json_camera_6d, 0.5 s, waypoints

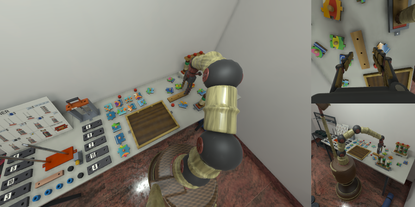R 262 -131 941, -6 54 84, 28 81 -51, 70. Base. Head -9 56. Camera 827, 0 -56 -83
{"arm": {"position": [0.262, -0.131, 0.941], "rotation": [0.957, -0.210, 0.198, 0.284, 0.815, -0.506], "gripper": 0.070}, "base": [0.000, 0.000, 0.000], "head": [-0.159, 0.977]}

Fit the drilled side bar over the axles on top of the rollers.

{"arm": {"position": [0.222, -0.121, 0.966], "rotation": [0.886, -0.382, 0.261, 0.463, 0.734, -0.497], "gripper": 0.070}, "base": [0.000, 0.001, 0.000], "head": [-0.159, 0.977]}
